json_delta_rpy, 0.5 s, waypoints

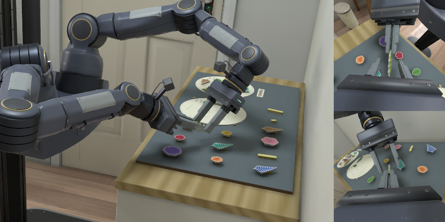R 488 -78 82, 65 63 -42, 59 -77 -24, 5. L 518 -50 75, -46 -45 -77, -70 72 0, 50. Base. Camera 724 -1320 653, -22 89 -39, 96 27 8

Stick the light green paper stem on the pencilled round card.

{"right": {"position": {"x": -0.8, "y": 0.9, "z": 0.6}, "rotation": {"roll": 33.0, "pitch": 40.1, "yaw": -13.0}, "grip": 0.06}, "left": {"position": {"x": -0.2, "y": -0.1, "z": -0.7}, "rotation": {"roll": -0.1, "pitch": 0.5, "yaw": 0.0}, "grip": 0.33}}
